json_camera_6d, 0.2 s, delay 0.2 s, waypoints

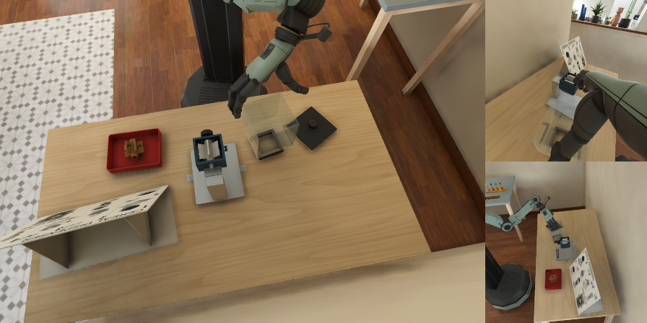R 78 -146 722, 19 74 64, -93 34 -12, 115, tips 19 -43 127, 27 154 127, 5 154 128, -16 148 127. Base. Camera 1679, -3 -39 -92
{"arm": {"position": [0.078, -0.146, 0.722], "rotation": [0.310, 0.572, -0.759, -0.931, 0.344, -0.122], "gripper": 0.115, "thumb": [0.019, -0.043, 0.127], "index": [0.027, 0.154, 0.127], "middle": [0.005, 0.154, 0.128], "ring": [-0.016, 0.148, 0.127]}, "base": [0.000, 0.000, 0.000]}

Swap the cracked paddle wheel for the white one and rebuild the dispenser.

{"arm": {"position": [0.080, -0.142, 0.734], "rotation": [0.310, 0.572, -0.759, -0.931, 0.344, -0.121], "gripper": 0.115, "thumb": [0.020, -0.038, 0.130], "index": [0.027, 0.149, 0.132], "middle": [0.005, 0.151, 0.132], "ring": [-0.016, 0.149, 0.130]}, "base": [0.000, 0.000, 0.000]}
